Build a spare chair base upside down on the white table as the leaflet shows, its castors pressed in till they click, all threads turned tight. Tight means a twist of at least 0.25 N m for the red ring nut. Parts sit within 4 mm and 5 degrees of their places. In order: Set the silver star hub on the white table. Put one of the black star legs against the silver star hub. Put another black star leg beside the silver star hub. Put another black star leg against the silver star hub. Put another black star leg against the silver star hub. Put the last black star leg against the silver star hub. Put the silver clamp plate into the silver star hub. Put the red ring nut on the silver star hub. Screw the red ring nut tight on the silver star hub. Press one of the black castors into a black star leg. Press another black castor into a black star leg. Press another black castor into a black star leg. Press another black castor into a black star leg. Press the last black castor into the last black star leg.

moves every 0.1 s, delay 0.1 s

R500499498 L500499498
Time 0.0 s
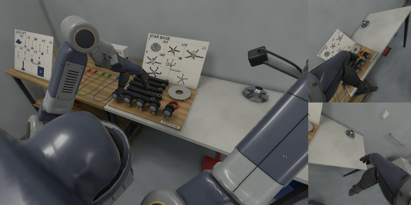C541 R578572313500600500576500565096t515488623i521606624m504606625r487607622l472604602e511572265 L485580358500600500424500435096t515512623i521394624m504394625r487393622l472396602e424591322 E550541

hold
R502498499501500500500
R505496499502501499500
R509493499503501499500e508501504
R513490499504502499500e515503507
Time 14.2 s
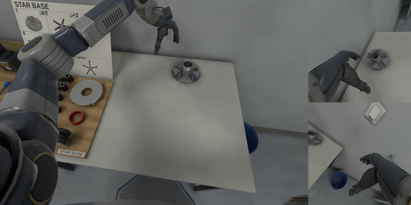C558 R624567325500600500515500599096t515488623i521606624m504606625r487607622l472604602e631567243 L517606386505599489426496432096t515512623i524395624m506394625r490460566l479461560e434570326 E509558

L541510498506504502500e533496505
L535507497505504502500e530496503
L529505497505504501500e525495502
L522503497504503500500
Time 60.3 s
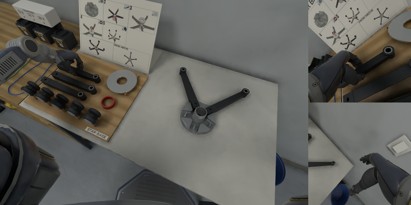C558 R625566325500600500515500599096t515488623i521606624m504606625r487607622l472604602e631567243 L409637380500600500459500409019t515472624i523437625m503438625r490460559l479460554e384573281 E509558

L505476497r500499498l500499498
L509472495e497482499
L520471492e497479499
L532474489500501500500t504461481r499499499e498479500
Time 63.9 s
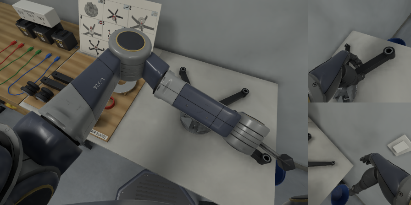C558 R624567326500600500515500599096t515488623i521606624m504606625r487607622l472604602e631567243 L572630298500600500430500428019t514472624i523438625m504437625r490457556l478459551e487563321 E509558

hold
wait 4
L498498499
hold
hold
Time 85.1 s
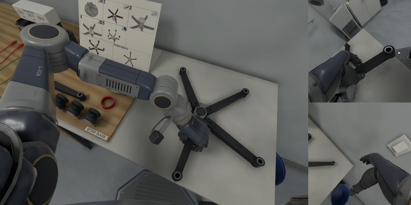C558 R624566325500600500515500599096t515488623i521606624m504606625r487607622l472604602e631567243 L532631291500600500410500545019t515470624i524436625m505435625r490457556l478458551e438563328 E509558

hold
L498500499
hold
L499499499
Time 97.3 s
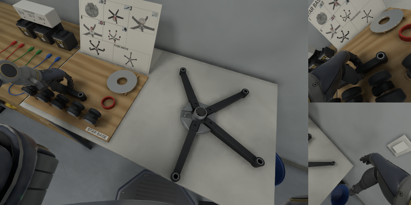C558 R625567326500600500515500599096t515488623i521606624m504606625r487607622l472604602e631568243 L405637352500600500459500409018t515470624i524437625m507436625r490460561l479460555e378564256 E509558

Li497520492m498521490r500499497l500499498
L500493499
L500485499r500499498l500499498
L507480498
Re500501501 L518479497e500481503
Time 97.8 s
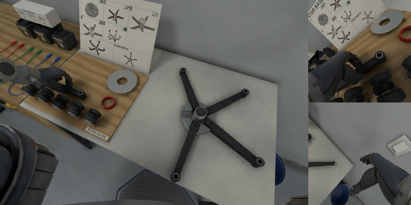C558 R625567326500600500515500599096t515488623i521606624m504606625r487607622l472604602e632568243 L405634352500600500459500409018t515470624i523437625m502438625r490459558l478459553e378563256 E509558

L530482498r500499499l500499499e501477510
L539487499e502476515
L548491501
L555493502500501500500t504461481r500499499
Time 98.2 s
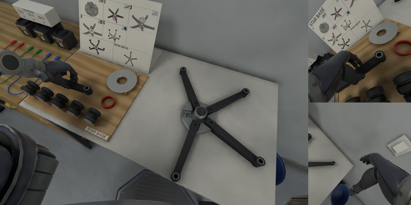C558 R625566326500600500515500599096t515488623i521606624m504606625r487607622l472604602e632567244 L417626352500600500459500409018t515470624i523437625m502438625r490458557l478458552e378553259 E509558

L553496502500509500500e507490533
L546497501501519500500e505506527
L536498499501525499500e502519518
L526499498500526499500
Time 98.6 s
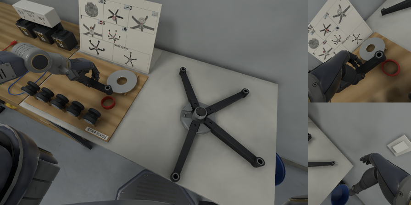C558 R625567326500600500515500599096t515488623i521606624m504606625r487607622l472604602e631568243 L439625353500600500446500416018t515470624i523437625m502438625r490458556l478458551e380550272 E509558

L521499498500526500500t503461481
L519499498500527500500
L519499497500527500500e507518519
L519499496500526500500e509513521
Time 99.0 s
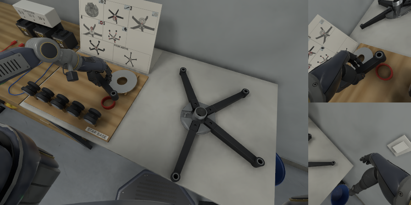C558 R625567326500600500515500599096t515488623i521606624m504606625r487607622l472604602e631568243 L450625353500600500417500444018t515470624i523437625m502438625r490457556l478458551e382560279 E509558

L518499495500526500500e511511523
L518499495500527500500e512511523
L518499494500527500500t502461481e513509523
L518499494500526500500e515506524
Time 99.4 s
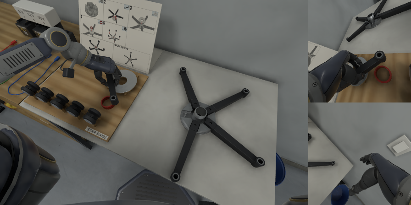C558 R625567325500600500515500599096t515488623i521606624m504606625r487607622l472604602e631567243 L458625351500600500402500482018t515470624i523437625m502438625r490457556l478458551e386565288 E509558

L518499493500526500500e517505525
L518499493500527500500e518501525
L517499492500527500500e520502525
L517499492500526500500t502462482i497521492m503521489e521501524
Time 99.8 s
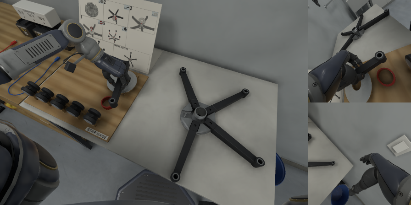C558 R625567325500600500515500599096t515488623i521606624m504606625r487607622l472604602e631568243 L466625349500600500403500523018t514470624i523437625m502437625r490457556l478458551e394567299 E509558

L517499491500526500500e522499523
L517499490500526500500e523499522
L517499490500526500500e524499521
L517499490500526500500e525498520
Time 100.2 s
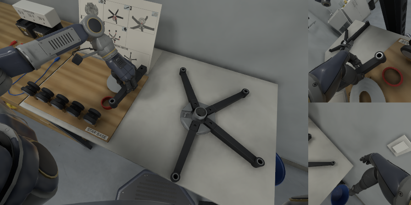C558 R624567325500600500515500599096t515488623i521606624m504606625r487607622l472604602e631568243 L474625345500600500420500560018t513470624i521437625m502437625r490457556l478458551e403567309 E509558

L517499489500526500500e526497519
L516500489500526500500e528499518
L516500489500526500500e528499516
L516500489500526500500e529499515
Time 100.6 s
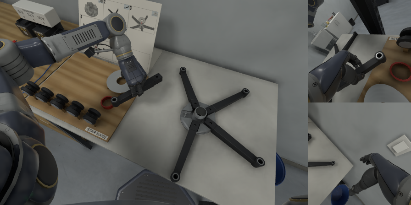C558 R624567325500600500515500599096t515488623i521606624m504606625r487607622l472604602e631567243 L482625341500600499450500587018t513470624i521437625m502437625r490457556l478458551e414567318 E509558

L517500488501526500500e531498515
L518500487501527500500e531496513
L522501485500526500500e534497512
L527502483500523500500
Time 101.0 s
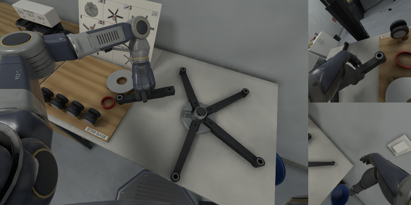C558 R624567325500600500515500599096t515488623i521606624m504606625r487607622l472604602e631567243 L490625336500600500489500599018t513470624i521437625m502437625r490457556l478458551e427565324 E509558

L528505483500516500500t501462482
L526507485500507499500
L520509489500502499500
L513510493e513504501
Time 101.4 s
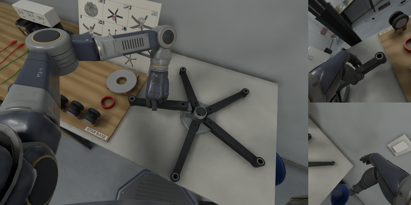C558 R624566325500600500515500599096t515488623i521606624m504606625r487607622l472604602e631567243 L502627329500600500514500599018t512470624i521437625m502437625r490457556l478458551e440567328 E509558

L507507496
hold
Lt504463483i500519492
hold
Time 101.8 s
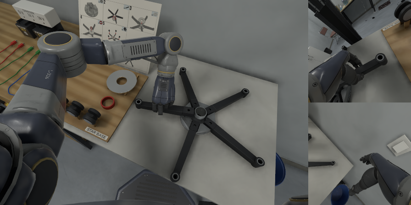C558 R624567325500600500515500599096t515488623i521606624m504606625r487607622l472604602e631567243 L506631328500600500514500599018t510470624i521438625m502437625r490457556l478458551e444568328 E509558

hold
hold
hold
L498499499
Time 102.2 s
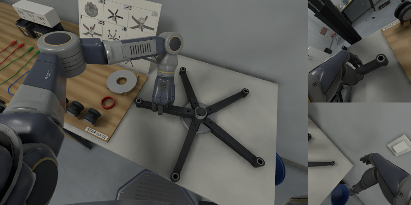C558 R624567325500600500515500599096t515488623i521606624m504606625r487607622l472604602e631567243 L506631328500600500514500599018t510471624i523439625m503437625r490457556l478458551e444568328 E509558

hold
Lt505463483
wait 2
L497500499500496500500t506462483
L496500498500492500500
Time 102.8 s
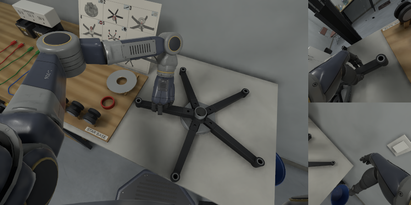C558 R624567325500600500515500599096t515488623i521606624m504606625r487607622l472604602e631567243 L506631328500600500514500599018t510471624i523439625m503437625r490457556l478458551e444568328 E509558

L497500498
L498502499500498499500
L499505499
L499507499
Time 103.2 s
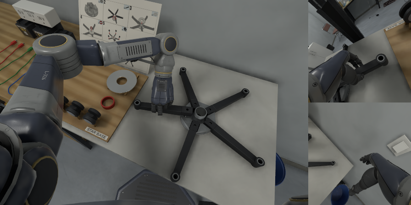C558 R624567325500600500515500599096t515488623i521606624m504606625r487607622l472604602e631567243 L505632328500600500507500600018t511471624i523439625m503437625r490457556l478458551e441570327 E509558

L499508499
L499508499t507462483
L499508499
L499508499e502501500
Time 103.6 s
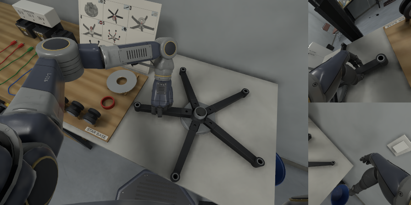C558 R624567325500600500515500599096t515488623i521606624m504606625r487607622l472604602e631567243 L505636327500600500507500600018t511471624i523439625m503437625r490457556l478458551e441572327 E509558

L499506500
L499505500
hold
hold
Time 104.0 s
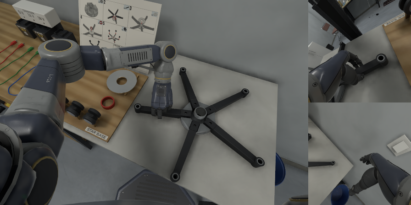C558 R624567325500600500515500599096t515488623i521606624m504606625r487607622l472604602e631568243 L505639328500600500507500600018t511471624i523439625m503437625r490457556l478458551e442573327 E509558

Lt507461483i497519492
hold
L499501499t506470488i498515494m502518491
Lt502489498i500505499m501506498
Lt500501500i501499500m500499500
Lt500502500i500498500m499498500
Lt500502500i500496500m499497500
Lt500503500i500496500m499496500
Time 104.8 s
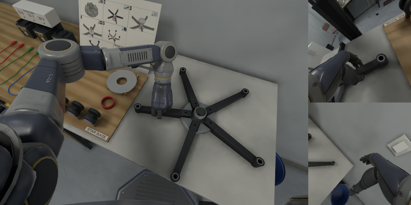C558 R624567325500600500515500599096t515488623i521606624m504606625r487607622l472604602e631568243 L505639328500600500507500600022t511474624i523437625m503436625r490457556l478458551e442573327 E509558

Lt502511500i500487501m501487500r500500503l501502503
Lt503513500i500485501m502486500r500501504l500501503
Lt503510500i500488500m503489500r500502507l500501504
Lm503495500r500501504
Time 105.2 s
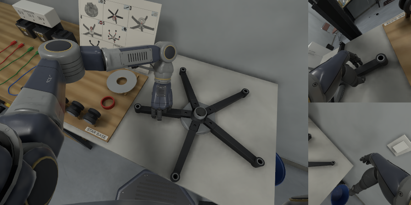C558 R624567325500600500515500599096t515488623i521606624m504606625r487607622l472604602e631568243 L505639327500600500507500600043t513483624i523426626m503424626r490458558l478459553e442573327 E509558

Lt501501500r500500504l501502504
Lr500500502
L499498499r500500502l501501503
L499489500r500500502
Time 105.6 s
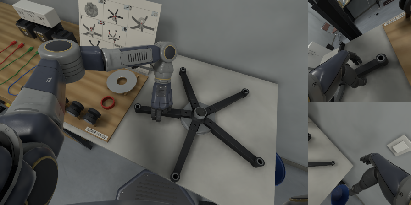C558 R624567325500600500515500599096t515488623i521606624m504606625r487607622l472604602e631568243 L505639327500600500507500600052t515487624i523420625m506420626r490459564l479461558e442573327 E509558

L497480501500499500500r500500502
L488478508500496501500r500501501l500500501
L478479516500492500500e480489498
L470484523500483500500e469490494
